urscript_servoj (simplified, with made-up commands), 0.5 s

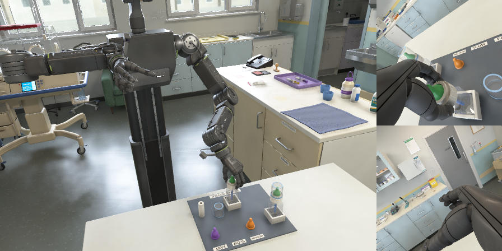R joints 100 50 -91 137 20 -81 165, 527 -90 593, 70 65 -29, 70 -71 7, 81, tips 13 -10 103, 18 89 104, 3 90 105, -11 90 102, -24 88 86. L joints 21 30 -47 92 0 -73 74, 511 202 113, 0 0 -100, -90 -44 0, 37, tips 13 -15 104, 20 -64 105, 5 -64 105, -9 -34 55, -18 -33 49. Torso joints 928. Base. Camera 1230 -202 780, -85 28 -44, 35 93 -7
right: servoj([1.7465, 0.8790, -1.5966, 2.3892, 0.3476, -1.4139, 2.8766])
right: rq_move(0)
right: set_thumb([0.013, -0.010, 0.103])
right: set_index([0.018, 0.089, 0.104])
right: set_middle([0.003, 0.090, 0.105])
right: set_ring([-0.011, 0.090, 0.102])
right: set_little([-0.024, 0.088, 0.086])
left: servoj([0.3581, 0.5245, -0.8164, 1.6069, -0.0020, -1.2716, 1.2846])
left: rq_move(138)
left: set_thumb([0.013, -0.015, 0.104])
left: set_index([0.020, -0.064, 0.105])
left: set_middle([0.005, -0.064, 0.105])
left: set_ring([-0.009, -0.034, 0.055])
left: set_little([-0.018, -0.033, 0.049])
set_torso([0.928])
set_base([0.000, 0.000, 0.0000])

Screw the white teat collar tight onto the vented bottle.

right: servoj([1.7460, 0.8794, -1.5969, 2.3886, 0.3471, -1.4128, 2.8766])
left: servoj([0.5095, 0.7754, -1.0345, 1.5762, 0.5569, -0.7042, 0.5009])
left: rq_move(188)
left: set_thumb([0.014, -0.035, 0.099])
left: set_index([0.019, -0.053, 0.103])
left: set_middle([0.005, -0.055, 0.102])
left: set_ring([-0.008, -0.034, 0.051])
left: set_little([-0.017, -0.033, 0.046])
set_base([0.000, 0.000, 0.0001])
